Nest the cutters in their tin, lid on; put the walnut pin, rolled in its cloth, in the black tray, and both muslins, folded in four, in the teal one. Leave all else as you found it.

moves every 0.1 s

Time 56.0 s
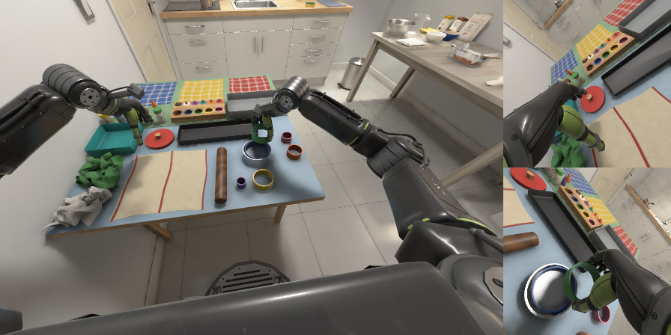C552 R513605378500600500446500584079t515500625i521594625m504595625r488590621l473589609e587574312 L412591361500600500514500401096t515512623i521394624m504394625r487393622l472396602e380558271

R488499475500491500500
R490502479500493500500
R493505485499495500500
R497508492e501502499
R499510496500499501500e501502499
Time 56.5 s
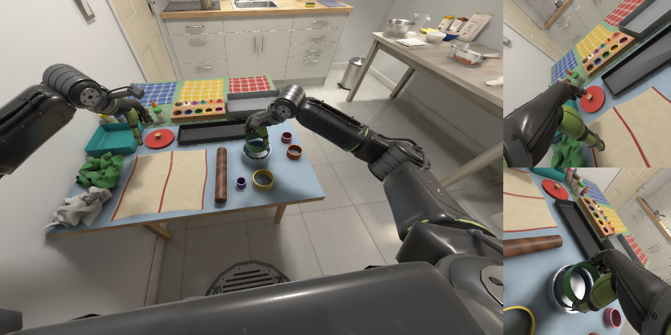C552 R508608367500600499436501577079t515500625i521594625m504595625r488590621l473589609e588576311 L412591361500600500514500401096t515512623i521394624m504394625r487393622l472396602e380558271

R500508498
R501505499
R501502500
hold
hold
hold
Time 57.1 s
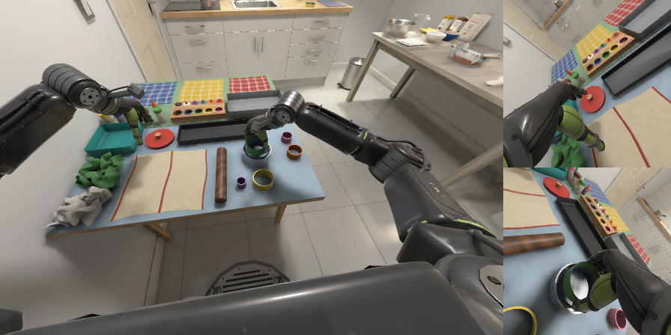C552 R507611367500600500436500577079t515500625i521594625m504595625r488590621l473589609e588577311 L412591361500600500514500401096t515512623i521394624m504394625r487393622l472396602e380558271

R501499499
R502500499
R503502499
R502504499
R501504499
R501504499
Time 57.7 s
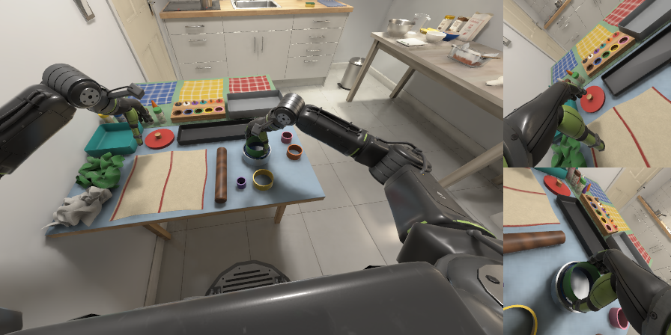C552 R508613367500600500436500577079t515500625i521594625m504595625r488590621l473589609e589578310 L412591361500600500514500401096t515512623i521394624m504394625r487393622l472396602e380558271

R501504499
R501505499t499515500m502495500r499499500
R501504499
R501502499
hold
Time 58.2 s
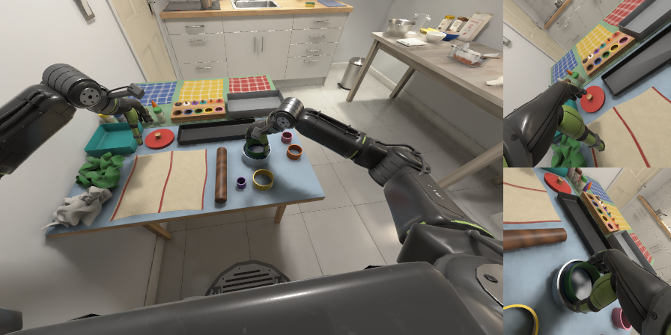C552 R508615367500600500436500577079t513500624i521594625m505595625r487589621l473589609e589579309 L412591361500600500514500401096t515512623i521394624m504394625r487393622l472396602e380558271

hold
Rt502514501i499491501m500496500
Rt501506500i499496500m500498500l500501500
Rt500499500i500501500m500501500r500501500
Rt499497500i500503500m500503500r500503500l500502499
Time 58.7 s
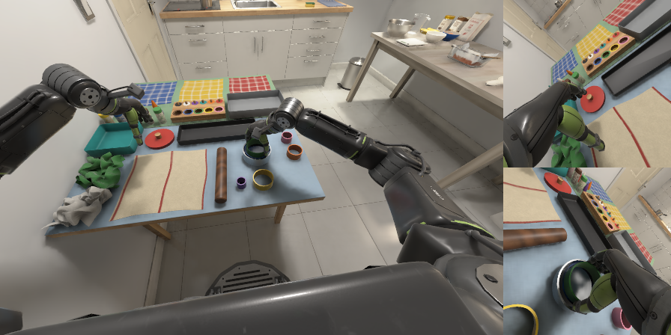C552 R508615367500600500436500577082t514498624i521595625m505596625r487589621l473590609e589579309 L412591361500600500514500401096t515512623i521394624m504394625r487393622l472396602e380558271

Rt499496500i500505500m500505500r500505500l500504499
R500499499t500493500i500507500m500507500r500511500l500510496
Rt501495500m500505500l500509496
Rt502498500m500504500r501507500
Ri500499500
Rm499503499l499502499
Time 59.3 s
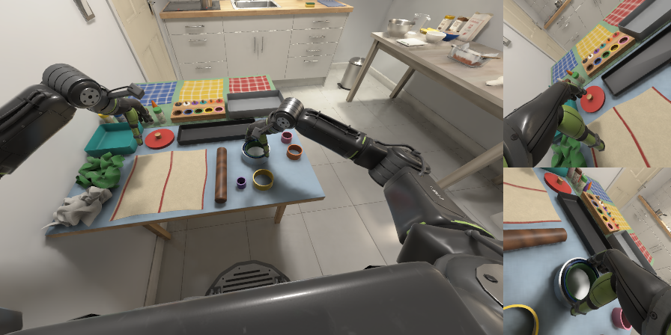C552 R508615367500600500436500577094t515492624i521601626m505602626r488602622l473599605e589579310 L412591361500600500514500401096t515512623i521394624m504394625r487393622l472396602e380558271

hold
hold
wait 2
R501496499m500501500
R501493499m500501501
R501489500m500498501
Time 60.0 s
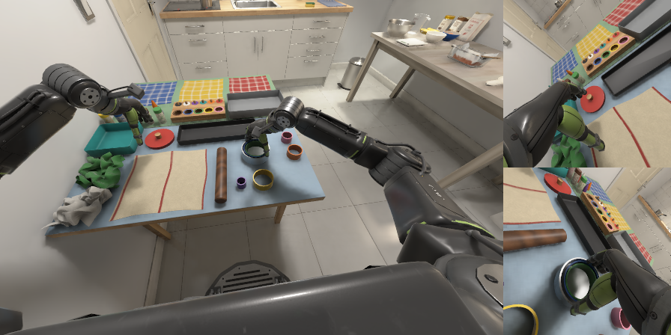C552 R508614367500600500436500577095t515492624i521601625m504604625r488602622l472599605e589579310 L412591361500600500514500401096t515512623i521394624m504394625r487393622l472396602e380558271

R501486499
R501482497
R501482494
R502486485500502500500
R503491476500504500500
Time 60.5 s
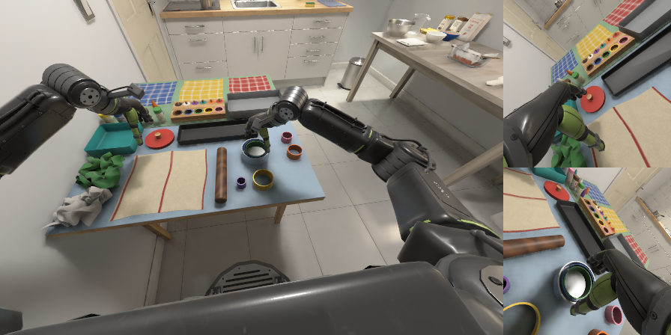C552 R508606364500600500437500577094t515492624i521601625m504602626r488602622l472600605e590576310 L412591361500600500514500401096t515512623i521394624m504394625r487393622l472396602e380558271

R504495471500505500500
R504498468500505500500
R504499467500505500500
R504499467499505500500
R504499467499505500500e507501495
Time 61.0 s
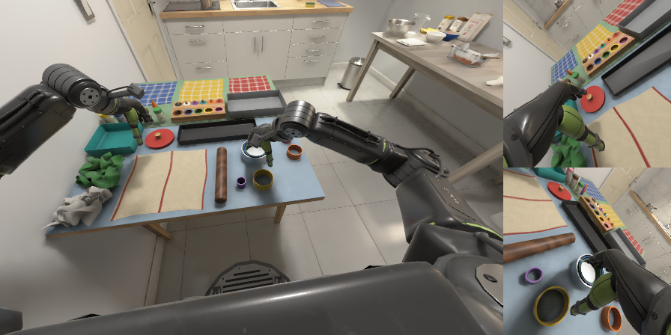C552 R510605349499600500444499583094t515492624i521601625m504602626r488602622l472600605e596578306 L412591361500600500514500401096t515512623i521394624m504394625r487393622l472396602e380558271

R504499468500504499500e507500496
R504501473500504499500e504501497
R503504480499503500500
R502509488
R501511495
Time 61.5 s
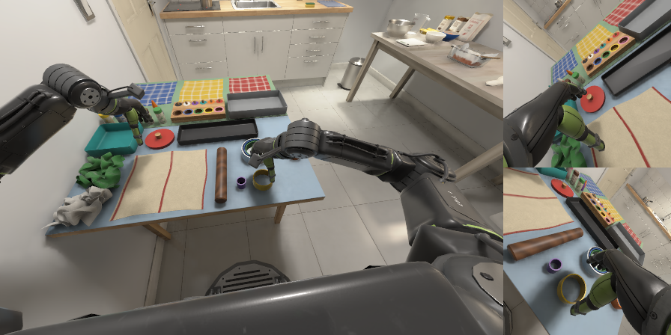C552 R512607335500600500450500587094t515492624i521601625m504602626r488602622l472600605e598579304 L412591361500600500514500401096t515512623i521394624m504394625r487393622l472396602e380558271

R500509498
R500506499
hold
R501500499
hold
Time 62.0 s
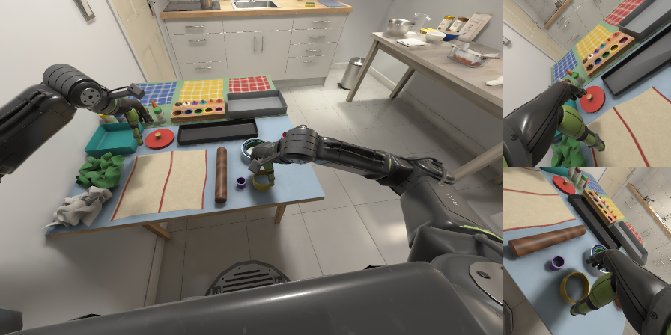C552 R512611334500600500450500586094t515492624i521601625m504602626r488602622l472600605e598581303 L412591361500600500514500401096t515512623i521394624m504394625r487393622l472396602e380558271

hold
R501502500
R502506500
R503510499
R504514499
